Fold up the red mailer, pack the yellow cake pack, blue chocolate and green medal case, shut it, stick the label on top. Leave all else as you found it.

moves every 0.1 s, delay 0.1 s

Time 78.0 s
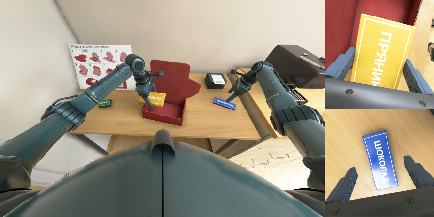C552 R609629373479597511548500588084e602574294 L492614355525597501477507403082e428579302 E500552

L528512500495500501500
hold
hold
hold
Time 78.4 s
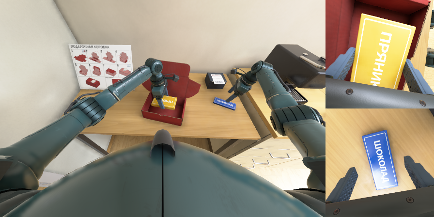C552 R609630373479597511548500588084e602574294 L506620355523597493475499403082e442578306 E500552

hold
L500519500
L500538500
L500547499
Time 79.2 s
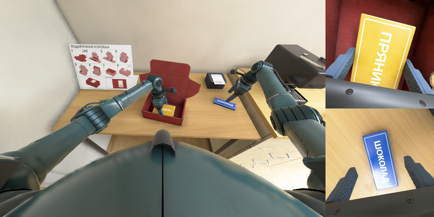C552 R609629373479597511548500588084e602574294 L505641355523597493475499403082e444584302 E500552

hold
hold
L500500500
hold
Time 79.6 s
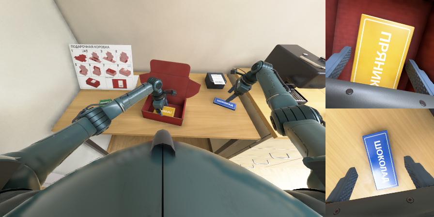C552 R609629373479597511548500588084e602574294 L505643355523597493476499403098e445585301 E500552

hold
R503500498 L500478501
R506500496500499500500 L500455501e489485509
L499444501
L495449500500498500503
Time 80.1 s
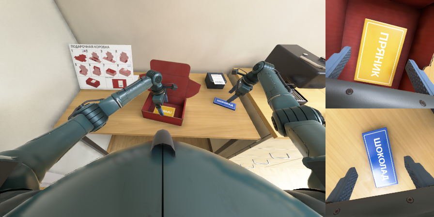C552 R610629372479597511547500588084e603574294 L505631355523597494476499403098e443582303 E500552

R500500500 L475467502500486500500
L452486502500474500500
L438497501499467500500
L437497501499466500500
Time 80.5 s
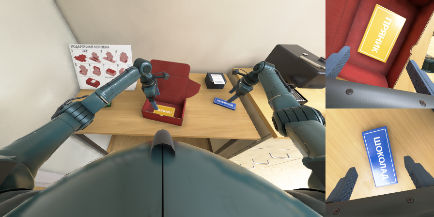C552 R610629372479597511547500588084e603574294 L492619356524597500501500400101e431580303 E500552

L438497502499466501500
L439497502500466501500
L439500501500466500500
L439503500500466500500
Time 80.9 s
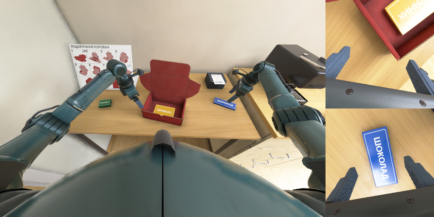C552 R610629372478597511547500588084e603574294 L466617356521597512550500413101e412583293 E500552

L441509501499466501500
L442514504499466501500
L442514512500466501500
L443511519500466501500
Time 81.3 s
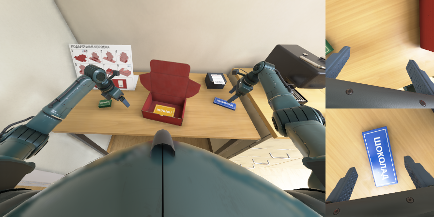C552 R610629372479597511547500588084e603574294 L440621357512597520585500448101e400584282 E500552

L445508525500467500500e496494501
L446507527500467500500e500492508
L446506528500466501500
L450507526500468501500
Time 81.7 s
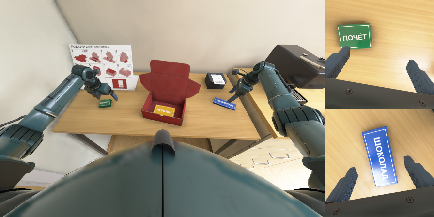C552 R610629372479597511547500588084e603574294 L416625367502597523600499496101e398582282 E500552

L469504516500481501500
hold
L500499501
L501500500
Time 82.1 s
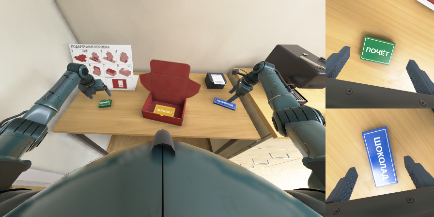C552 R610629372479597511547500588084e603574294 L405626373496597523598500519101e400580286 E500552

hold
L500500500500500500500
R500506500
R500516500
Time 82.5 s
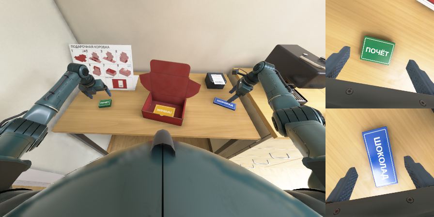C552 R610630372479597511547500588084e603574294 L405626373496597523598500519101e400580286 E500552

R500524499
R500526500
R500524500
R499521500
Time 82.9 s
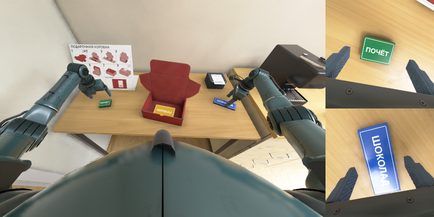C552 R610639372478597511547501588084e601575295 L405626373496597523598500519101e400580286 E500552

R500516500500500500478
R500510500
R501504500
hold
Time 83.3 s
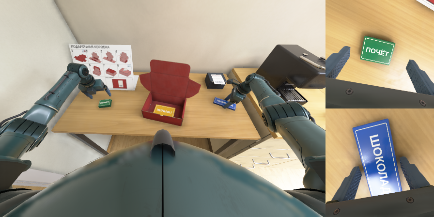C552 R610645372478597511547501588066e597574298 L405626373496597523598500519101e400580286 E500552

R500500500
hold
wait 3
R500500500500500500496
hold
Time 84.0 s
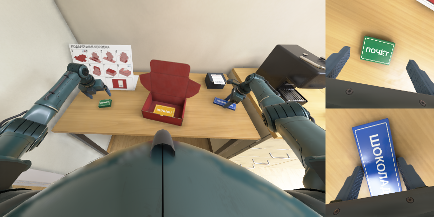C552 R610645372478597511547501588062e597574298 L405626373496597523598500519101e400580286 E500552

R500500500500500500496
R500500500500500500496
hold
R500500500500500500496
R500492501
R500477501
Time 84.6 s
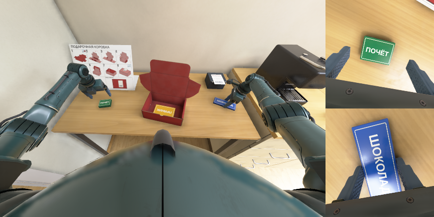C552 R610645372478597511547501588058e597574298 L405626373496597523598500519101e400580286 E500552

R495470497
R484476488501499500500
R476483482
R472485481502498500500
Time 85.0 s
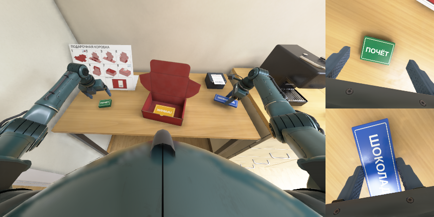C552 R606635369479597511546500589058e603579291 L405626373496597523598500519101e400580286 E500552

R469483480505498499500
R464482476508497498500
R461479473510496498500
R456477471511496497500
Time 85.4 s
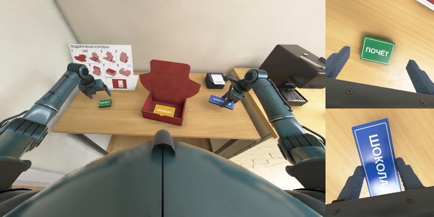C552 R592628359481596519543491590058e609587277 L405626373496597523598500519101e400580286 E500552

R452476471511496497500
R449477472511496497500
R446480477509496497500
R442484484505496498500
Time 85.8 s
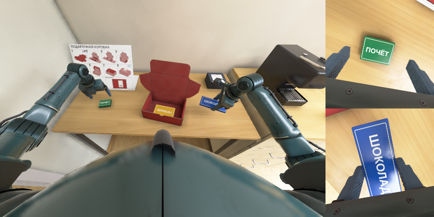C552 R572618347484593534537474589058e612592266 L405626373496597523598500519101e400580286 E500552

R438487491502496499500
R437490496501496499500
R437494500501496499500
R437498504500496499500e455508529
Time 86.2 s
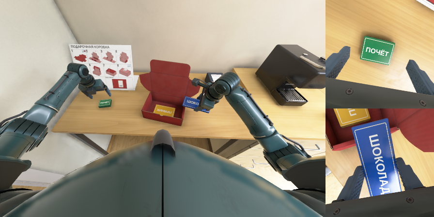C552 R545613343485592536532470590058e602596273 L405626373495597523598500519101e400580286 E500552

R438504510495496501500
R440510517487496503500
R445515522482496504500
R450517524481497505500
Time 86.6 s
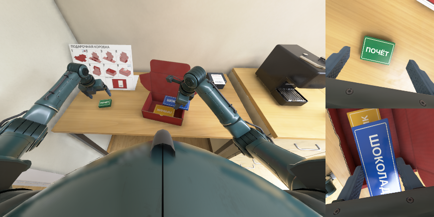C552 R520616349481595523527482595058e581597287 L405626373495597523598500519101e400580286 E500552

R460515520485498505500
R479509511492499503500
hold
hold
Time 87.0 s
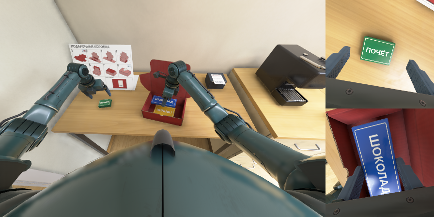C552 R506621355477597505525501597058e564591297 L405626373496597523598500519101e400580286 E500552

R501500500
hold
R500501500
R501512500
R501526500
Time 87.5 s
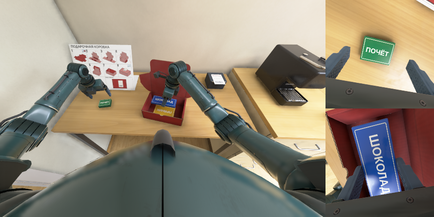C552 R506622356476597506525500597058e564591297 L405626373496597523598500519101e400580286 E500552

R501534500
R501535500
R501529499
R500521499500500500514
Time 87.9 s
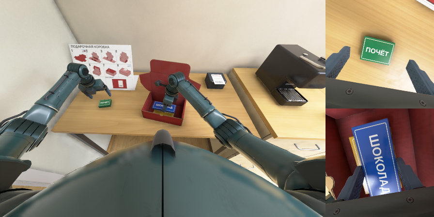C552 R507636355476597505525501597058e564594294 L405626373496597523598500519101e400580286 E500552

R500511500
hold
hold
hold
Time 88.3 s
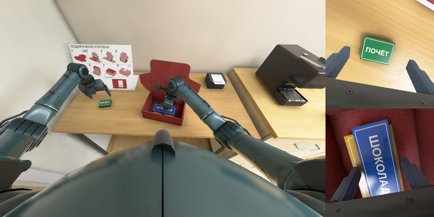C552 R507640355476597505525501597072e564595292 L405626373496597523598500519101e400580286 E500552

hold
R500482500 L499500500500501500500
R500464500 L499500501500502500500
R500455501
R502458500502500499460 L500500500
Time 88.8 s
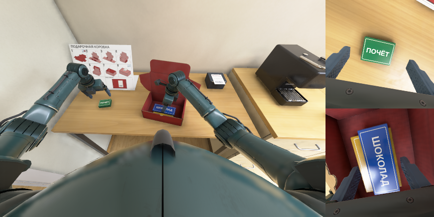C552 R507630355476597506525500597072e564594294 L405626373496597523598500517101e400579286 E500552

R510464498513500497460
R520472495524500494460
R525477492529500492466
R525477492531500492500
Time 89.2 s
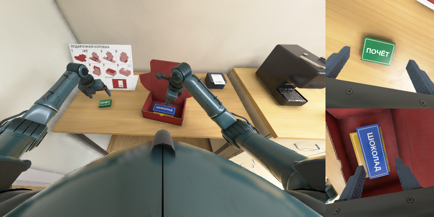C552 R512616354482594529524476594049e571594293 L405626373496597523598500517101e400579286 E500552

R524477493531500492500
R524477493530499493500
R528474494527497496500
R533472495523496499500
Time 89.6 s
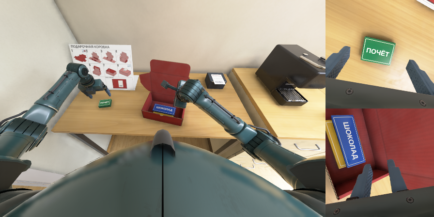C552 R523606351490574567519435574028e587597284 L405626373496597523598500517101e400579286 E500552

R538471498510495503500
R540472502496495506500
R538477508483496508500
R534483512474498509500
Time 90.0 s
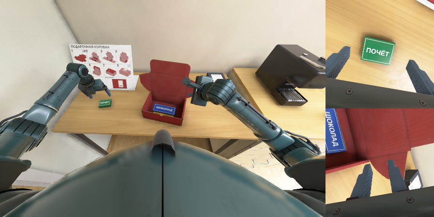C552 R539594350482567572518431570028e605591276 L405626373496597523598500517101e400579286 E500552

R531491517470499509500
R527496521469500509500
R522503524470500509500
R517507526472500508500
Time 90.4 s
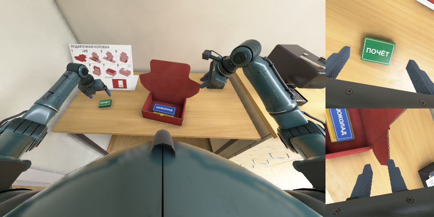C552 R552590359471588537524469592028e608581285 L405626373496597523598500517101e400579286 E500552

R510507518481500505500
R504503507492500502500
hold
hold
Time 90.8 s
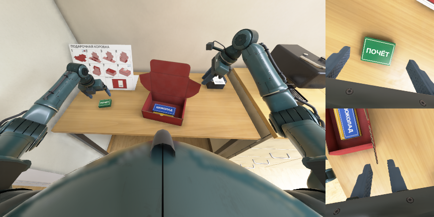C552 R556592364465592516525492597028e602575294 L405626373496597523598500517101e400579286 E500552

hold
hold
R500501500 L500511500
L500521500
L500527499
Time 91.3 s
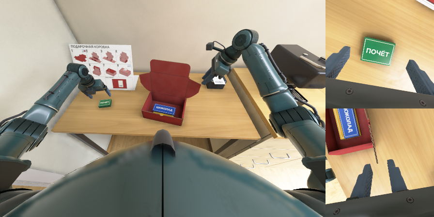C552 R556592365466592517525492596028e602575294 L405627373496597523598500517101e400580286 E500552

L500526499
L501527499
L500526500500500500477
L500518500
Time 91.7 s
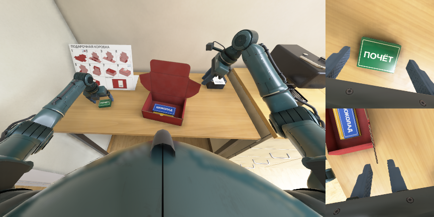C552 R556593365466592517525492596028e602575294 L405639373496597523598500517101e403583285 E500552

L500509500
L500503500
hold
hold
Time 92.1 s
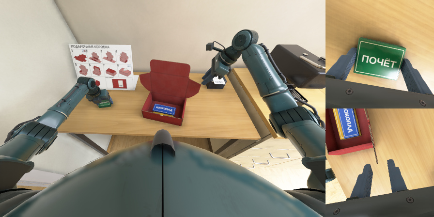C552 R556593365466592517525492596028e602575294 L405644373496597523598500517078e405585286 E500552

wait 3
L500500500500500500496
hold
L500500500500500500496
hold
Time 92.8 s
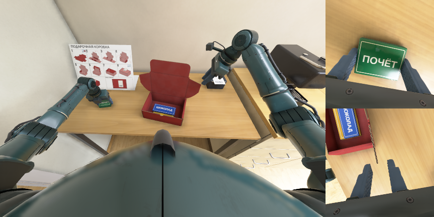C552 R556593365466592517525492596028e602575294 L405644373496597523598500517074e405585286 E500552

L500500500500500500496
L500500500500500500505
L500491500
L500476500
L512469497501502500500
L535473490501505500500
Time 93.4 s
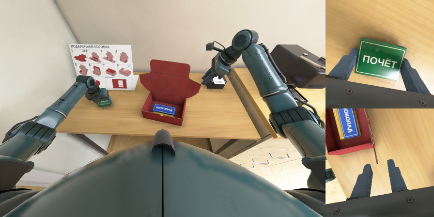C552 R556593364466592517525492596028e602575294 L405639373496597523598500517074e403584285 E500552

L551479484501506500500
L557481483501507499500e501505496
L558481482501508499500
L557481483502508499500
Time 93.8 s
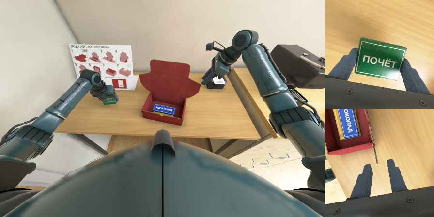C552 R556593365466592517525492596028e602575294 L424629367498597525600500509074e402585283 E500552

L557481483502507499500
L558482483502507499500
L559483484502508499500
L559485485501508499500
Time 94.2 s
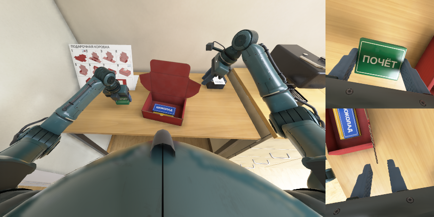C552 R556593365466592517525492596028e602575294 L448622360501596528600500498074e407588284 E500552

L560488487501508500500
L561492489500507500500
L562496493499507500500
L562500497498508500500
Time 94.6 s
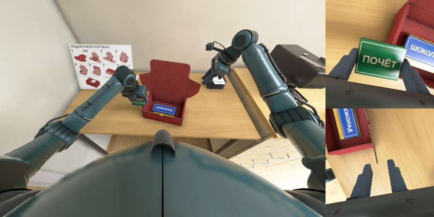C552 R556593365466592517525492596028e602575294 L474617354504596529599500487074e420590291 E500552

L561504501497507501500
L561508504496506501500
L547507504497504500500
L522504502499502500500
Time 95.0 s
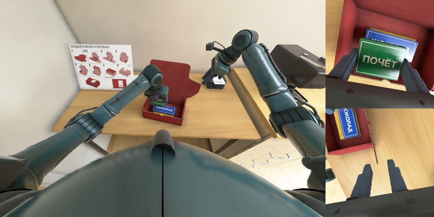C552 R556593365466592517525492596028e602575294 L500619355505597523597500477074e440589298 E500552

L504501501
hold
hold
L500512500
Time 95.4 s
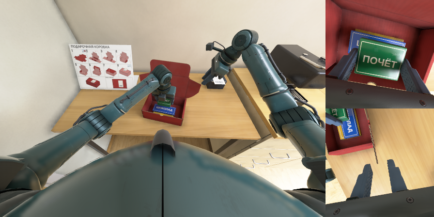C552 R556593365466592517525492596028e602575294 L506620355506597523597500475074e446588299 E500552

L499523500
L498529499e496507493
L499528499e497507494
L499523500e499506495
